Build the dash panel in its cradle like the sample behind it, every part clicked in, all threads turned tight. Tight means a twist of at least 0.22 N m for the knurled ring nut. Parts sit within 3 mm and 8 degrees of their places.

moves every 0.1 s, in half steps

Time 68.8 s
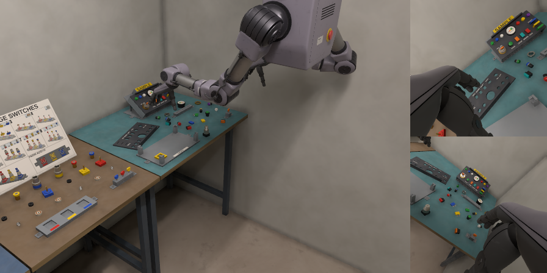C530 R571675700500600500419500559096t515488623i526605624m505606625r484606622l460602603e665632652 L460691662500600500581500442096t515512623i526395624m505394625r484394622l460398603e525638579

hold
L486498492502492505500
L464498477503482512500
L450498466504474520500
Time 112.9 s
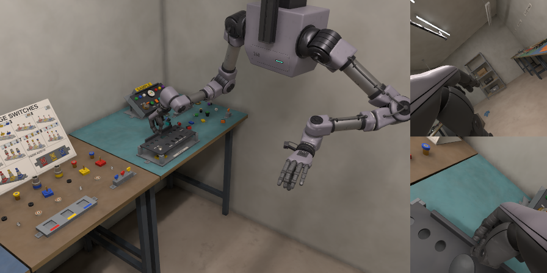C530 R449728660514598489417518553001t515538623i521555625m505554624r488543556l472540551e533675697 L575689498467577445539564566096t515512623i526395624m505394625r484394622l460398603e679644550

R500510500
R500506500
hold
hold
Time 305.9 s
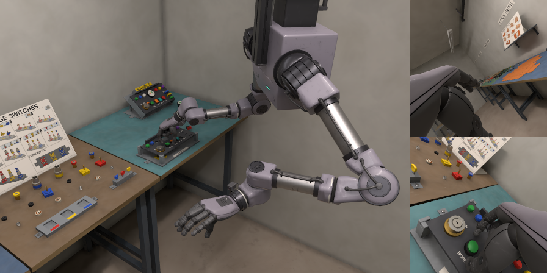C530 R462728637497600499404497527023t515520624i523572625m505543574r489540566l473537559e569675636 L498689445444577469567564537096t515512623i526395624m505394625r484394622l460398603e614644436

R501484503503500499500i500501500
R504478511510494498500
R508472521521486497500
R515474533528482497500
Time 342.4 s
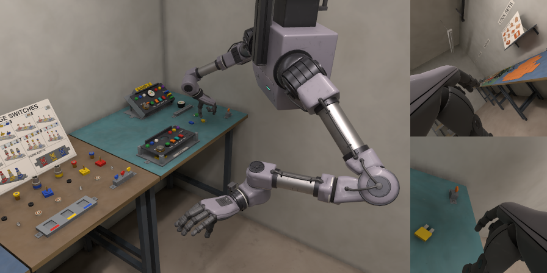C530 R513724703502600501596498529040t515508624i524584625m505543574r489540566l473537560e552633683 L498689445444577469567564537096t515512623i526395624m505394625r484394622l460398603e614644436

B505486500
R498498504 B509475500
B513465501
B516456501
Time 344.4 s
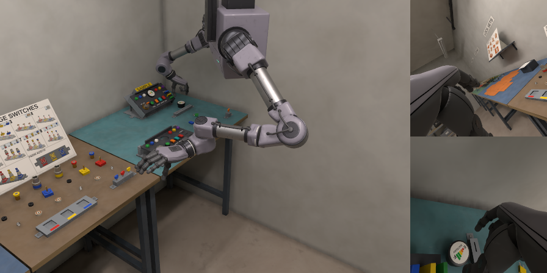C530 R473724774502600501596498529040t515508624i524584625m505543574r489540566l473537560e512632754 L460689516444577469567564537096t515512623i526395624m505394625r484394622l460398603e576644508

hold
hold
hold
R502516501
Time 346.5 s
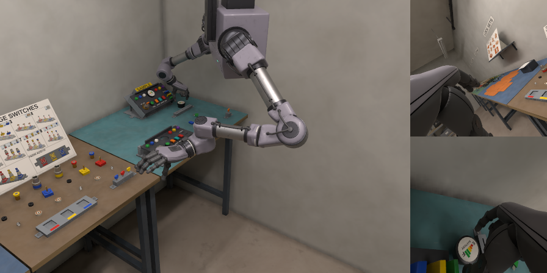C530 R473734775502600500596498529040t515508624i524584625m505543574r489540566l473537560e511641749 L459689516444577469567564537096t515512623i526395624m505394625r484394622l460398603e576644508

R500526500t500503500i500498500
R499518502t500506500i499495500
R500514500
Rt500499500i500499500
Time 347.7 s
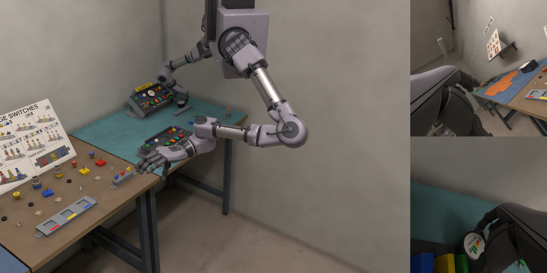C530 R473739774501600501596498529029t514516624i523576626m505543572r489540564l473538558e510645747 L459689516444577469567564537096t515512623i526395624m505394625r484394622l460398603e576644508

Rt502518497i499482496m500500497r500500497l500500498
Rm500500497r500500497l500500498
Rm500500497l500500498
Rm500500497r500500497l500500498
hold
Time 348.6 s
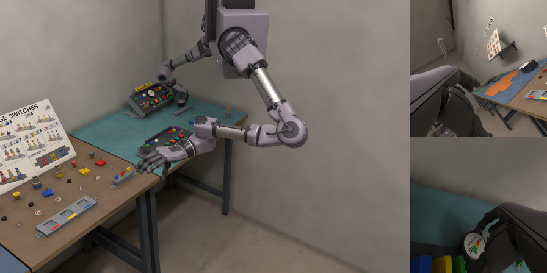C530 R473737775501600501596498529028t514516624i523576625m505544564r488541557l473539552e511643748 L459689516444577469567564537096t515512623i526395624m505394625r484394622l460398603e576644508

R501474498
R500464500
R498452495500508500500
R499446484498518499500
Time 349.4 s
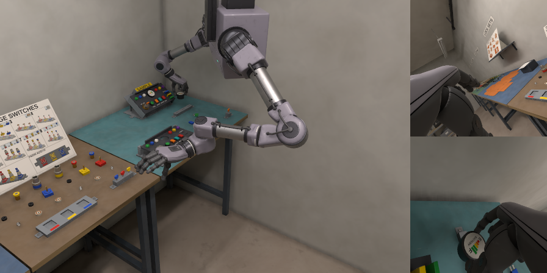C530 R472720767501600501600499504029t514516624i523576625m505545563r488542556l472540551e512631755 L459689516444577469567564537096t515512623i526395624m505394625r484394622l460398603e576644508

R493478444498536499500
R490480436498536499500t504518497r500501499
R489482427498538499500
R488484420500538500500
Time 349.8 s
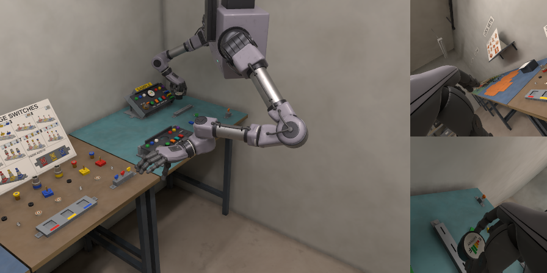C530 R470716755502600500598498480029t514516624i523576625m505545563r488543556l472540551e512631755 L459689516444577469567564537096t515512623i526395624m505394625r484394622l460398603e576644508

R487488413500538500500
R487492404497538501500
R486494401497538501500
R486496401498536499500
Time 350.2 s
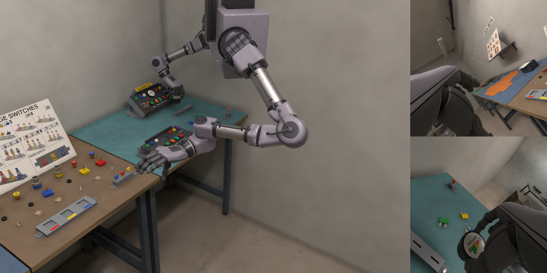C530 R468713733502600499587498450029t515516624i523576625m505545563r488543556l472540551e513635753 L459689516444577469567564537096t515512623i526395624m505394625r484394622l460398603e576644508

R486498401498536499500
R486498401497538501500
R486500401499538502500
R485500403500536500500
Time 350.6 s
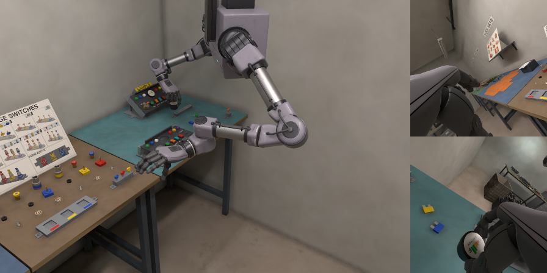C530 R465713715501600499572498431029t515516624i523576625m505545563r488543556l472540551e515644748 L459689516444577469567564537096t515512623i526395624m505394625r484394622l460398603e576644508

R485500403498538499500
R486502401497538501500
R487504404499536502500
R487504404500538500500
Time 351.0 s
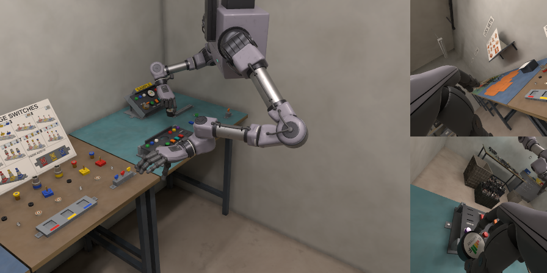C530 R462713690501600499548498412029t515516624i523576625m505545563r488543556l472540551e518655739 L460689516444577469567564537096t515512623i526395624m505394625r484394622l460398603e576644508

R486506410498538499500
R486508415497538501500
R489510423499536502500
R490510430500536500500
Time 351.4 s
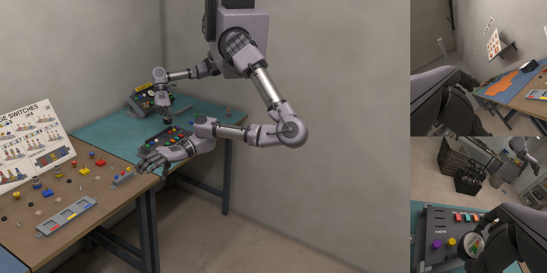C530 R459715672500600498522498402029t515516624i523576625m505545563r488543556l472540551e521664728 L459689516444577469567564537096t515512623i526395624m505394625r484394622l460398603e576644508

R492512437498538499500
R494514447497536501500
R494516455499538502500
R495520463500536500500
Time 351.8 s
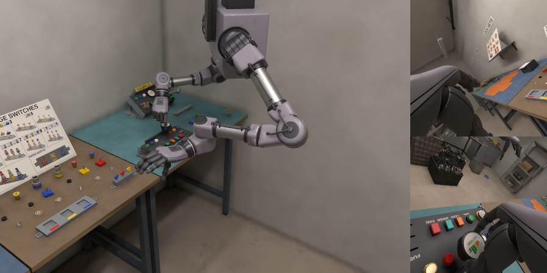C530 R458717661500600498497498400029t515516624i523576625m505545563r488543556l472540551e527670719 L459689516444577469567564537096t515512623i526395624m505394625r484394622l460398603e576644508

R494528469500532500500
R496532474500526500500
R500522487500516500500
R500508496
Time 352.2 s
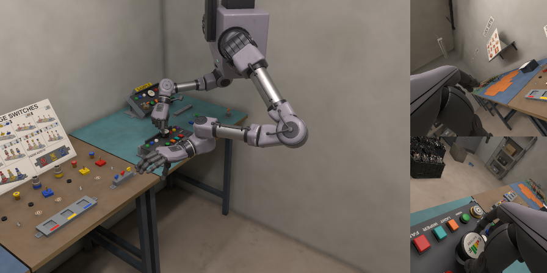C530 R457724654500600498475498403029t515516624i523576625m505545563r488543556l472540551e531673712 L460689516444577469567564537096t515512623i526395624m505394625r484394622l460398603e576644508

R499500502499500502500
hold
hold
R499504502503498499500
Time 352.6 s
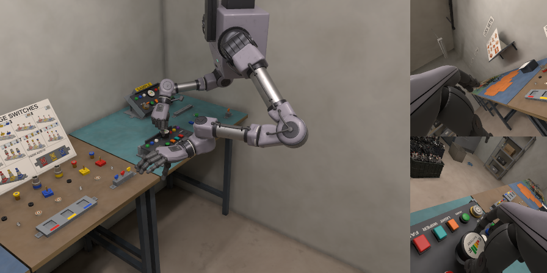C530 R457724655499600498474497403029t515516624i523576625m505545563r488543556l472540551e532672712 L460689516444577469567564537096t515512623i526395624m505394625r484394622l460398603e576644508

R497508501
R497508501
R500506500
R500506500
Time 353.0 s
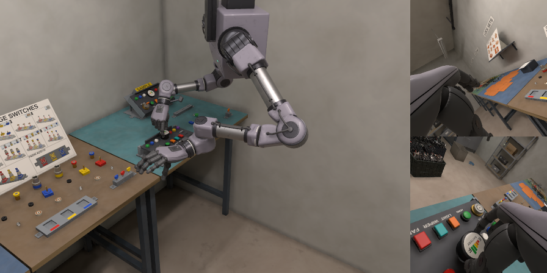C530 R456725655500600499475499403029t515516624i523576625m505545563r488543556l472540551e531673711 L459689516444577469567564537096t515512623i526395624m505394625r484394622l460398603e576644508

R500508500
R500508500
R500506500
R500504500
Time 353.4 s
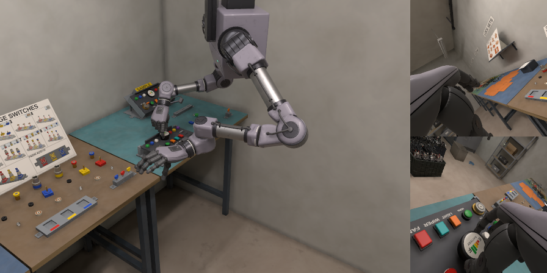C530 R456727655500600499475499403029t515516624i523576625m505545563r488543556l472540551e532673711 L459689516444577469567564537096t515512623i526395624m505394625r484394622l460398603e576644508

hold
hold
hold
R500504500
R500510500
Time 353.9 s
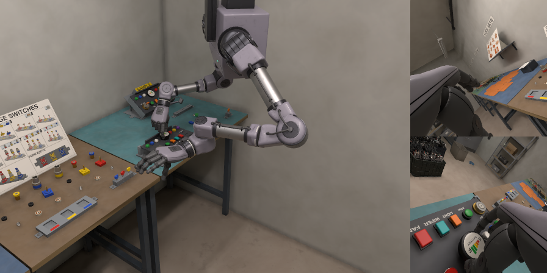C530 R456728655500600499475499403029t515516624i523576625m505545563r488543556l472540551e532673710 L459689516444577469567564537096t515512623i526395624m505394625r484394622l460398603e576644508

R500514500
R500512500
R500508500
R500504500t502513498i499486498
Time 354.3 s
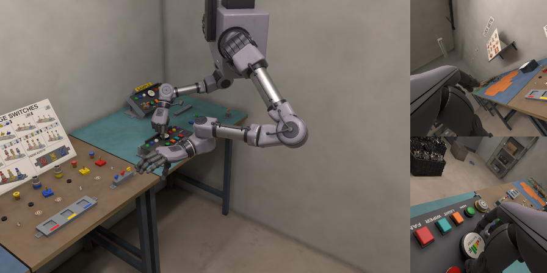C530 R456730655500600499475499403029t515516624i523576625m505545563r488543556l472540551e532674709 L459689516444577469567564537096t515512623i526395624m505394625r484394622l460398603e576644508

Rt501505500i500495500
Rt500499500i500501500
hold
Rt500499500
Rt500499500i500501500
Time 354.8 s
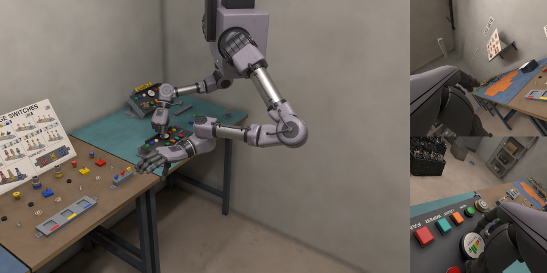C530 R456730655500600499475499403032t515515624i523578626m505545563r488543556l472540551e532674709 L459689516444577469567564537096t515512623i526395624m505394625r484394622l460398603e576644508

Rt500497500i500502500
Rt500492500i501507500m500499503r500499503l500499502
Rt500491500m500499507r500499505l500499504
Rt500492500i500504500m500499508r500499505l500499505
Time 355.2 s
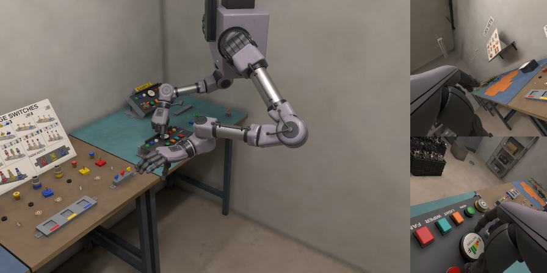C530 R456730655500600499475499403040t515508624i524584626m505544566r488542558l473539553e532674709 L459689516444577469567564537096t515512623i526395624m505394625r484394622l460398603e576644508

Rm500500506r500499506l500499505
Rm500500505r500499505l500499504
Rr500499504l500499503
Rt501501500
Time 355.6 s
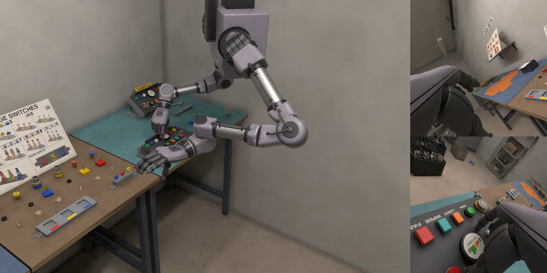C530 R456730655500600499475499403044t515504624i524585626m505543574r489541565l473538558e532674709 L459689516444577469567564537096t515512623i526395624m505394625r484394622l460398603e576644508

Rr500499501l500500501
Rt501502500
Rt500502500
Rt500503500
R500492500
R500482500t500503500
R500472500t500501500
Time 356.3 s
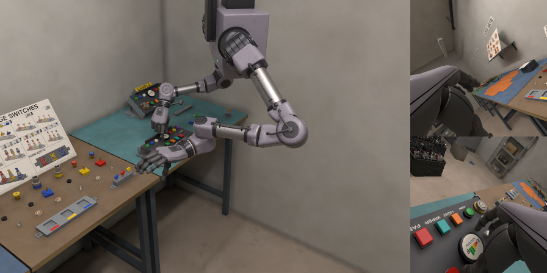C530 R456729655500600499475499403041t515507624i524585626m505543574r489540566l473538559e532673710 L459689516444577469567564537096t515512623i526395624m505394625r484394622l460398603e576644508

R500466500
R500476500
hold
hold
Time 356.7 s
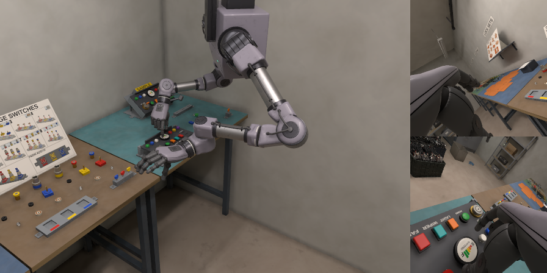C530 R456723655500600499475499403041t515508624i524585626m505543574r489540566l473538559e531673712 L459689516444577469567564537096t515512623i526395624m505394625r484394622l460398603e576644508

hold
Rt499499500i500501500
Rt499495501i500506501
Rt499488500i501513500
Rt500483499i501516499
Rt500485498i501513498
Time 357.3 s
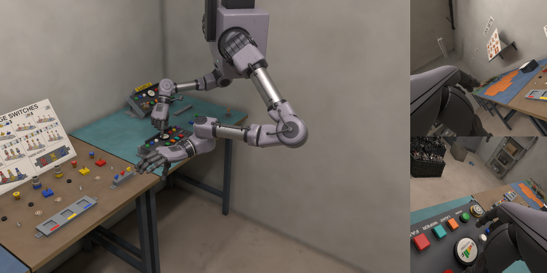C530 R456723655500600499475499403059t514497625i525598626m505543574r489540566l473538559e531673712 L459689516444577469567564537096t515512623i526395624m505394625r484394622l460398603e576644508

Rt501491498
hold
hold
hold
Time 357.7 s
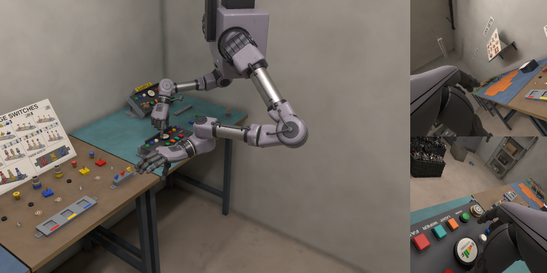C530 R456723655500600499475499403071t515488623i526605625m505543574r489540566l473538559e531673712 L459689516444577469567564537096t515512623i526395624m505394625r484394622l460398603e576644508

hold
R507484514501490494500t500509501i499493501
R515472531501478487500t500512501i499489501
R520472553501472483500t500514501i499488501
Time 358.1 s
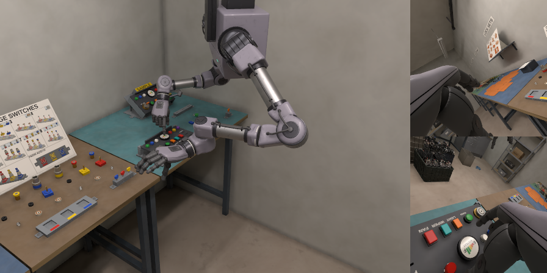C530 R459720659506600500485500401057t515498624i525595626m505543574r489540566l473538559e528671716 L459689516444577469567564537096t515512623i526395624m505394625r484394622l460398603e576644508

R529482566502468481500t500512496i499489497
R539488579504470482500t500511490i499490492
R544492586503472484500t500511486i499490488
R544496591505472485500t500510488i500491487
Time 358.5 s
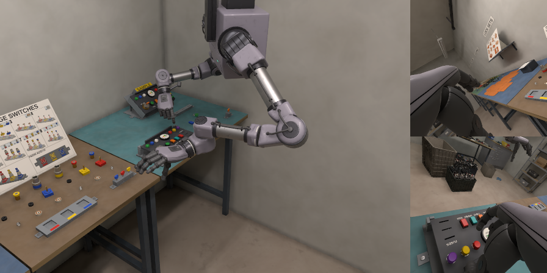C530 R468717677518598504508503400034t516513613i524581616m505543574r489540566l473538559e524663730 L459689516444577469567564537096t515512623i526395624m505394625r484394622l460398603e576644507

R544500591505474485500t500510494i499491492
R545502589505474485500t500504497i500496496
R545504589507474485500t500503499i500497499
R545512589508474486500t500502499
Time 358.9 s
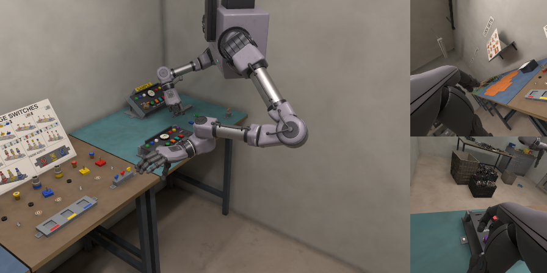C530 R476717694525596511525505403024t516519608i523575610m505543574r489540566l473538559e524652741 L459689516444577469567564537096t515512623i526395624m505394625r484394622l460398603e576644507

R545520589508474486500t500505500i500495499m500500499r500500499l500500499
R542532581511472485500t500500501i500499500m500500501r500500501l500500501
R537546572511470485500t500503500i500496499m500500499r500500499l500500499
R530564555510470487500t500499500i500501501m500500501r500500501l500500501
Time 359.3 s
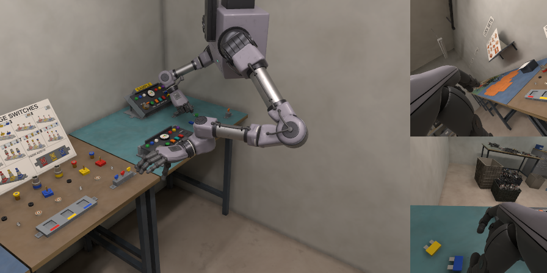C530 R486726715532591525548507412019t516523608i523571609m505543574r489540565l473538559e524649744 L459689516444577469567564537096t515512623i526395624m505394625r484394622l460398603e576644508

R521574540511472490500t500499500
R511570520510482493500
R504556506506490496500
R500532500
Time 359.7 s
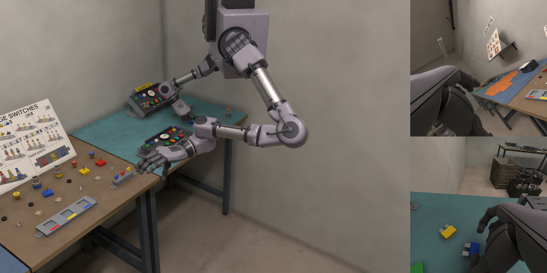C530 R489739719533588533558509419021t516521609i523572610m505543574r489540566l473538560e523659735 L459689516444577469567564537096t515512623i526395624m505394625r484394622l460398603e576644508

R498512499
hold
R500500500
R501502498
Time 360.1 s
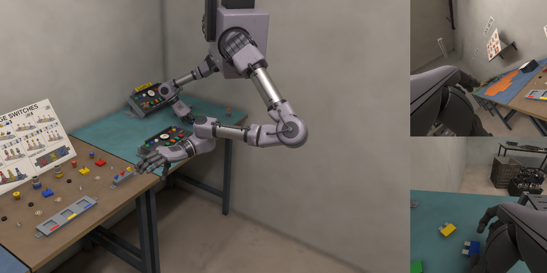C530 R488739719533588534558509419021t516521609i523572610m505543574r489540566l473538560e523660734 L459689516444577469567564537096t515512623i526395624m505394625r484394622l460398603e576644508

R503514499
R505528498500502500500
R503530497
R501526498t500502500i500498500
